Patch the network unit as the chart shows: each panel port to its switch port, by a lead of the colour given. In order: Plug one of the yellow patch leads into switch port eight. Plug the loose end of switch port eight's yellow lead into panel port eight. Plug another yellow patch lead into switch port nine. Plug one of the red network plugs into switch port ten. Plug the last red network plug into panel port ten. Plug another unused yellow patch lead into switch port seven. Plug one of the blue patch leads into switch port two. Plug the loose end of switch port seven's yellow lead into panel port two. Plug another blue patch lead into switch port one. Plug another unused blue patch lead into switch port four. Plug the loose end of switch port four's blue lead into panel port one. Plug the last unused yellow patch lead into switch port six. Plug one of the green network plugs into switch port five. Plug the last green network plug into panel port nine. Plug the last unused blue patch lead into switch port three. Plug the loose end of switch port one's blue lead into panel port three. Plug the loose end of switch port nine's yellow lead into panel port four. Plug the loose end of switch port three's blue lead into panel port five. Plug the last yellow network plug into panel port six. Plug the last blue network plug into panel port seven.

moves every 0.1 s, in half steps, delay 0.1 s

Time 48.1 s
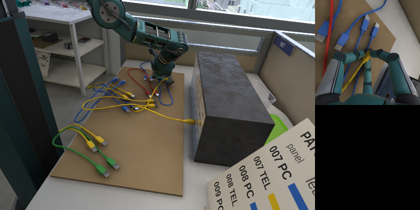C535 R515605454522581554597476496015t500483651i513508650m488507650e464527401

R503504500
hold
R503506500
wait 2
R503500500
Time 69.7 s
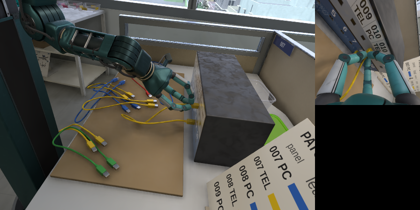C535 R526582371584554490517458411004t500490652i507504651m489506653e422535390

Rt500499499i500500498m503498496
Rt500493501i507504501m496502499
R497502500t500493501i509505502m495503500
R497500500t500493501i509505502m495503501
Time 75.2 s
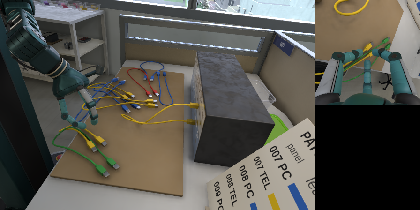C535 R456596359546581464479471407027t500478652i519511653m481511652e390529416

R516538487
R508528493
R501516496
R499510494
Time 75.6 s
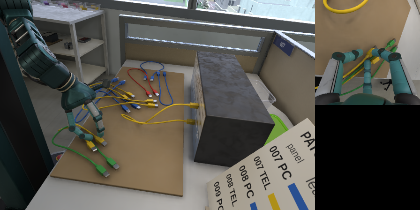C535 R459604357545581463478470407026t500478652i518511653m482510651e391531411

R494510485
R489508479m498501502
R490508480500500500500
R496508486m495503503
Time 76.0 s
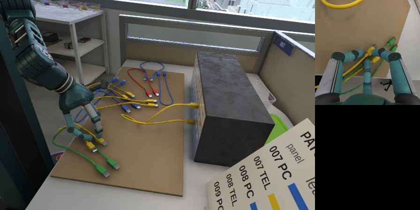C535 R458604355546581464478471407024t500478652i518511653m485509651e394531412

R503508490t500501501m494503503
R509508492m493504504
R516508487m493504504
R518508484i498499499m496502502
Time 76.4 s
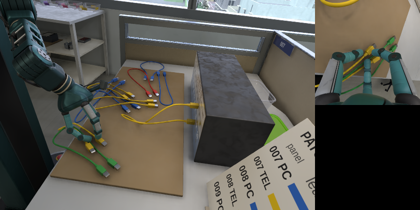C535 R458604355546581465478472407023t500479652i518511653m485509651e394531411

R519508482i499500500m495503503
R519508482
R518508481m495503503
R514510483t500502500i497499500m496502502
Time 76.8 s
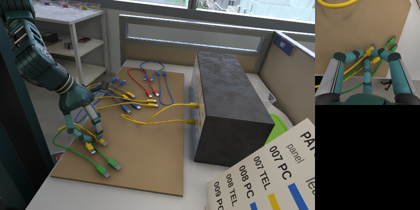C535 R459604354545582465478472407022t500481652i518510653m484509651e394532409

Rt500504501i495497500m497502502
Rm497502502
R514510486t500505500i495497500
Rt500506500i495497500
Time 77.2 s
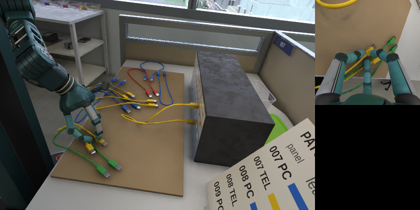C535 R459604354545582465478472407017t500484653i514508653m484509650e394532409

Rt500506500i495497500m496502503
Rt500501499i499499499m496502502
Rt500506497i492495496m502499500
Rt500507497i491495495m504498500
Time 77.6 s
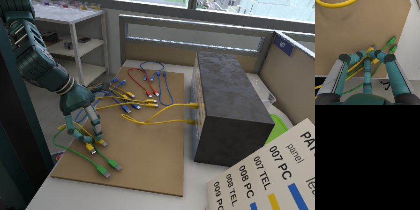C535 R459605354545582464478471407012t500488653i511506653m484509650e394532409

Rt500507497
R511510489i491495496
hold
R513512487
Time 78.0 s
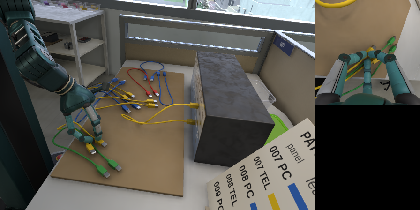C535 R459605354545582464478471407010t500489652i510506652m485508650e394532409

hold
hold
R505506494t500504498i493496496m502499500
R500502500t500499499i499499498m500500501
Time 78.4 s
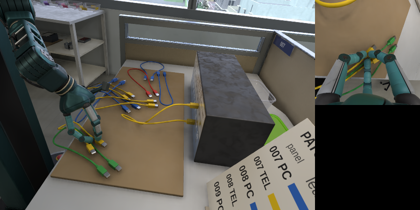C535 R459605354545581464478471407009t500489652i510506653m486508649e394532409

R499500502t500492500i506504500m496502503
R498496503t500490501i509505501m495503503
R491486508t500492501i509505501m494503503
R483474512t500497500i504502500
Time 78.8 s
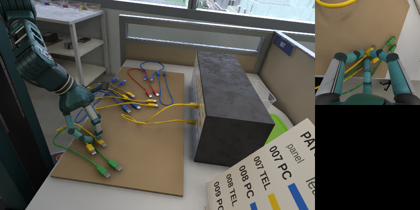C535 R459604354546581464478471407020t500481653i515509652m484509652e394531411

R475460519i501501500m498501501
R471450523m501500500
R474452523
R479462517
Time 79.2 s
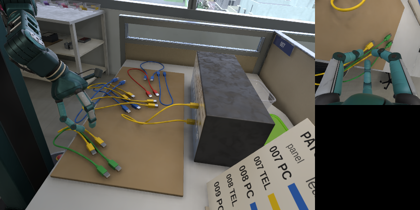C535 R453595358546581464478471407025t500479652i518510652m482511653e392529418

R487478510
R495490503
hold
hold
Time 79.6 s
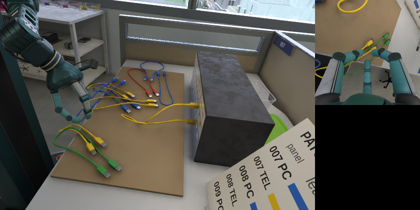C535 R451590360546581464478471407025t500479652i518510652m482510653e392527423

hold
R531512476
R566522452500502500500
R581526442500502500500
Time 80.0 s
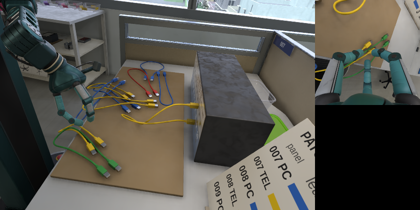C535 R455592357546581464478471407025t500479652i518510652m482510653e391528420

R576526445500502500500
R555534459
R531540476
R514536488
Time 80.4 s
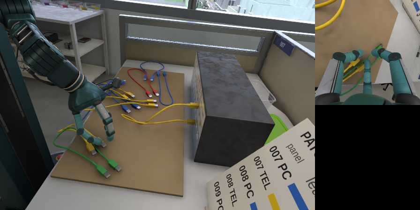C535 R469599347545581463477471407025t500479652i518510652m482510653e397534403

R507526495
R498518499
R493510502
R480508512
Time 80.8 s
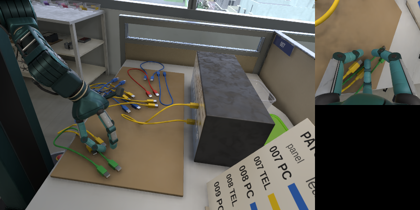C535 R470603345546581463477470407023t500479652i518510652m485509652e399534399

R470508519m497502501
R464508523m495503501
R465506526m492504503
R470506522m490506504
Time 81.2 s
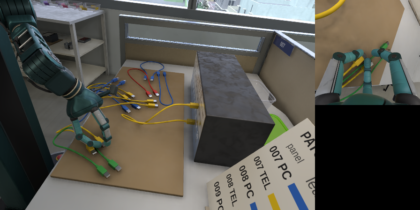C535 R465604349546581463477470407019t500479652i518510652m489506649e397533404

R476506517m489507505
R487508510m487507505
R498510503m486508505
Rm485509506
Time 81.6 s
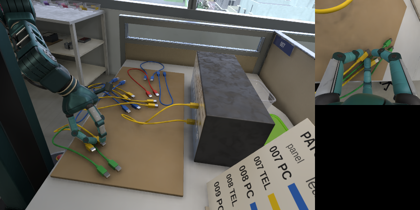C535 R462604351546581462477470407020t500479652i518510652m489507650e395532408

R499512502t500503500i498499500m492505505
Rt500505500i496498500m497502503
Rt500505500m494503503
Rt500499500i496498500
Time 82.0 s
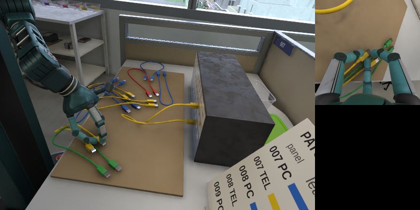C535 R462604352545581463477470407017t500482653i516509652m487507651e395532407

R498508496i496498500
Ri496498500
Ri496497500
Ri496497500
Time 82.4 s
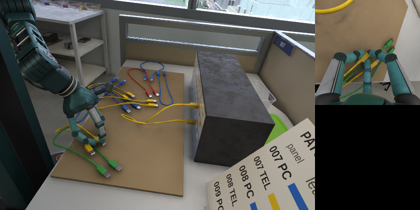C535 R462605352546581463476471407015t500482652i511507653m486508651e395532407

Ri495497500
Ri495497500
Rt500499501i499499499m499501501
Rt500504498i493496495m504497498
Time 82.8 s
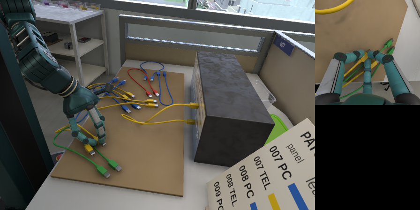C535 R462605352546581463476471407012t500482652i508504653m486508651e395532407

R498506499499500502500t500505498i492496495m506497498
hold
R498506499
R498508499t500505498i493496496m505497497
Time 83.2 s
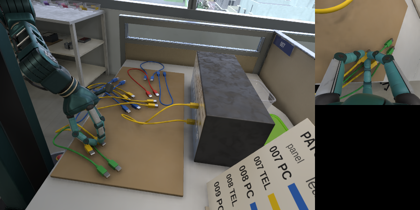C535 R462605351546581462476470407009t500483651i506504652m487507651e395532407

Rt500506498i492495495m506496497
Ri491495494m507496496
Rt500507497i490494494m508495496
Rt500508497i489494494m509495495
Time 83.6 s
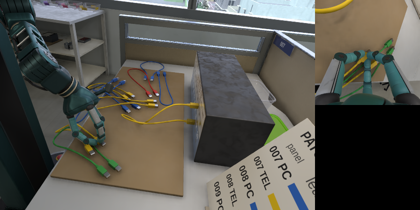C535 R462605351546580462476470407008t500484651i505503651m487507651e395532407

Rt500509496i489493493m510494494
Rt500510496i488493493m511494494
hold
hold
Ri487493492m512493494
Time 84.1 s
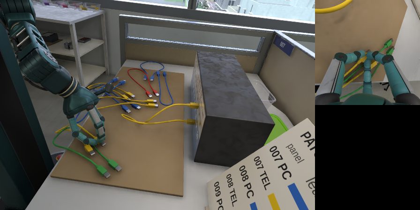C535 R462605351546580462476470408007t500484651i505503651m488507651e395532407

hold
R497506500t500508496i491495494m509495495
R497502500t500503499i501500499m503498499
Rt500498500i510506501m497502501
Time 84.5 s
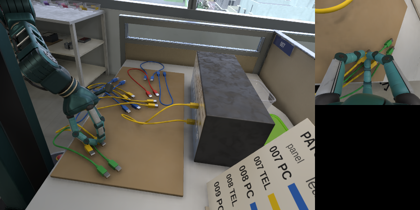C535 R462605351546580462476470408007t500484651i505503651m488507651e395532407

Rt500496501i512507502m495503501
R495502503i512507502m495503501
R490502510t500496502i506503502m495503502
R490504510i502501501
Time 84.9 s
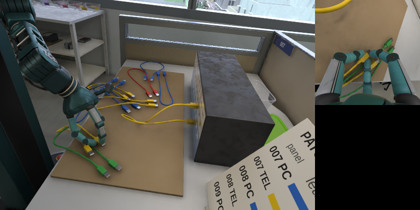C535 R462605351546581462476470408018t500482651i515509652m485509651e395532408

R492506507m496502501
Rt500496502
Rt500495502m496502502
Rt500501501i496498500m501499501
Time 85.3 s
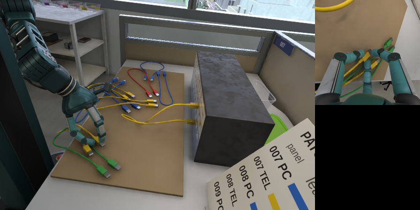C535 R461604352546580462476470408021t500482652i517510653m484509652e394532409

Rt500504501i495497500m503498501
Ri495497499m504498500
Rt500501500i495497500m501500500
Rt500499499i495497499
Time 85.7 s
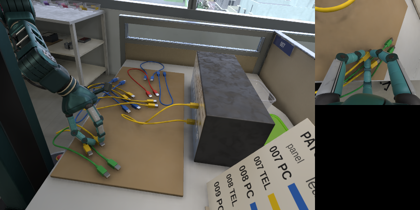C535 R461604352546580462476470407016t500485653i513508653m485509653e394532409

Ri495497500
Ri495497500
R496506502i496498500
Rt500503499i496498497m505497498
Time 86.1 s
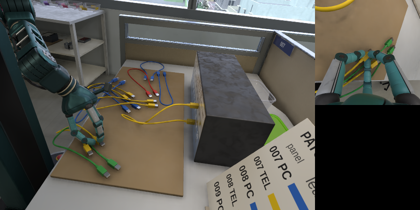C535 R461605352546580462476470408012t500484652i508505653m485508653e394532409

Rt500505498i493496495m508495496
hold
R496506502t500506498i492496495m509495496
Rt500507498i491495495
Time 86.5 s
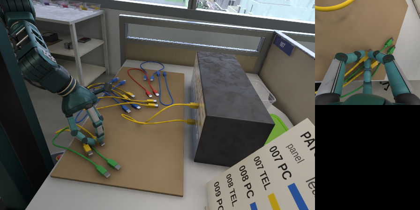C535 R461605352546580462476470408010t500484652i508504652m486508652e394532409

R496508502t500507497i490494494m510494495
Rt500508496i489494493m512493494
Rt500509496i488493492m513493493
Rt500510496i487492492m514492493
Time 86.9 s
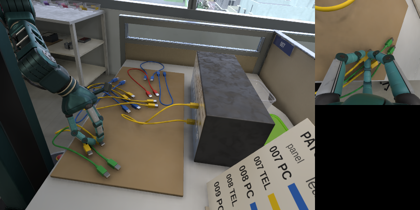C535 R461605352546580462476470408009t500485652i507504652m487508652e394532409

Rt500510495i486492491m515492492
hold
R497506500
R497498500
R500492500502500501500
R501486498
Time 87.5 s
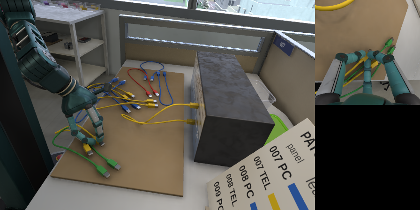C535 R461605352546581462476470407009t500485651i507504652m487508652e394532409

R502484497t500507497i490494494m511494494
R502482497
R504480498
R504476498
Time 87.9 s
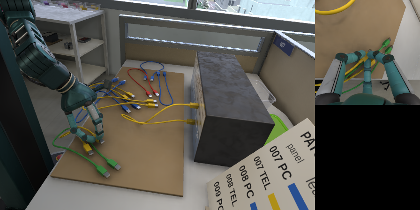C535 R461602352546581463476471407009t500485652i507504652m487508652e394532409

R503472500501500498500
R503462500
R501452498
R501436498
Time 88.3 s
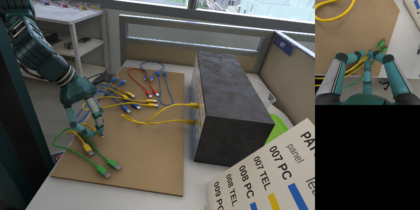C535 R462595352546581463476471407009t500485652i507504652m487508652e393532410

R507426501498496499500
R529426502495488496500t500508497i489494493m512493494
R554438502493480492500t500510496i487493492m513492493
R581466500493472489500
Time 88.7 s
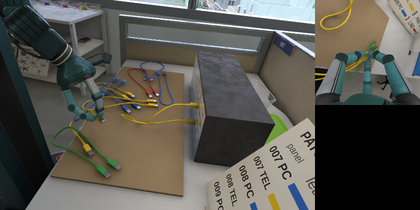C535 R464580352548580464479470407009t500485652i507504652m487508652e393532409

R601490498493466487500t500507497i490494494m511494495
R608500499493466487500t500508496m511494494
R607502500491468488500t500509495i488493492m513493493
R607506503491468488500t500510495i486492491m514492492
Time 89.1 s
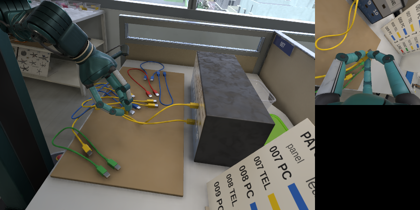C535 R484576352562573472498466406009t500485652i507504652m487508652e400535396

R606512507491468488500t500511494i486492490m515491491
R601526511492470491500t500511495
R592544516495474496500
R572564529504484501500
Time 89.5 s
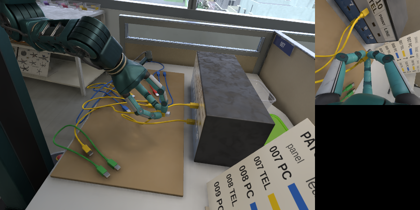C535 R507579354573566483516459410008t500485652i507504652m487508652e413535385

R551572535509492505500
R536566526508496506500
R527550511
R516532502
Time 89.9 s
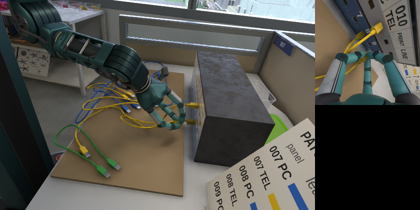C535 R520592361572568491524463410008t500485652i506503651m487507652e425533380

R507518501t500510495i491495494m514492492
Rt500507497i496498498m510494495
hold
hold
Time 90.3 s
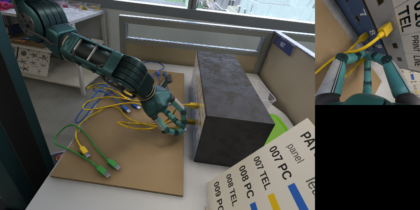C535 R522597361572569492525464410004t500485652i501501649m487507652e429532378

Rt500508496
hold
hold
hold
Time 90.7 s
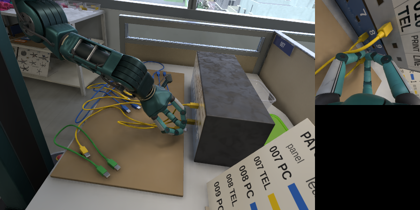C535 R522597361572569492525464410004t500485652i501501649m487508652e428533378

hold
hold
hold
hold
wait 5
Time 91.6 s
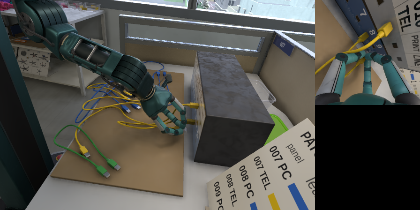C535 R522597361572569492525464410004t500485652i501501649m487508652e428533378

hold
hold
hold
hold
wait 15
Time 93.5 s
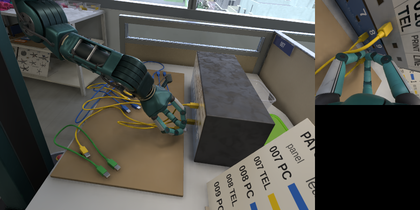C535 R522597361572569492525464410004t500485652i501501649m487508652e428533378

hold
hold
hold
hold
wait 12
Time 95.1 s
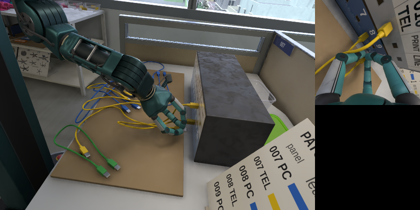C535 R522597361572569492525464410004t500485652i501500649m487508652e428533378

hold
hold
hold
hold
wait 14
